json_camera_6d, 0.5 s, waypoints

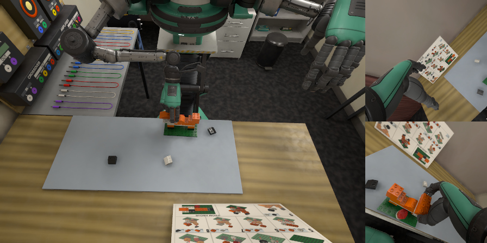R -31 -38 732, -4 53 85, -5 84 -53, 58, tips 15 10 124, 24 83 125, 7 84 125, -10 43 56, -22 41 51. L 280 -124 384, -3 53 85, 28 -81 51, 96, tips 15 12 123, 21 -106 124, 4 -106 125, -13 -107 122, -28 -104 102. Base. Camera 739, 3 -53 -85
{"right": {"position": [-0.031, -0.038, 0.732], "rotation": [0.998, 0.064, 0.003, -0.053, 0.843, -0.535], "gripper": 0.058, "thumb": [0.015, 0.010, 0.124], "index": [0.024, 0.083, 0.125], "middle": [0.007, 0.084, 0.125], "ring": [-0.010, 0.043, 0.056], "little": [-0.022, 0.041, 0.051]}, "left": {"position": [0.280, -0.124, 0.384], "rotation": [-0.960, -0.254, 0.121, 0.280, -0.812, 0.512], "gripper": 0.096, "thumb": [0.015, 0.012, 0.123], "index": [0.021, -0.106, 0.124], "middle": [0.004, -0.106, 0.125], "ring": [-0.013, -0.107, 0.122], "little": [-0.028, -0.104, 0.102]}, "base": [0.000, 0.000, 0.000]}

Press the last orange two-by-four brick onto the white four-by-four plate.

{"right": {"position": [-0.035, -0.034, 0.741], "rotation": [0.998, 0.064, 0.002, -0.053, 0.842, -0.537], "gripper": 0.044, "thumb": [0.016, 0.035, 0.120], "index": [0.023, 0.070, 0.124], "middle": [0.006, 0.071, 0.123], "ring": [-0.010, 0.044, 0.056], "little": [-0.021, 0.040, 0.052]}, "left": {"position": [0.280, -0.124, 0.384], "rotation": [-0.959, -0.254, 0.122, 0.280, -0.813, 0.511], "gripper": 0.096, "thumb": [0.015, 0.012, 0.123], "index": [0.021, -0.106, 0.124], "middle": [0.004, -0.106, 0.125], "ring": [-0.013, -0.107, 0.122], "little": [-0.028, -0.104, 0.102]}, "base": [0.000, 0.000, 0.000]}
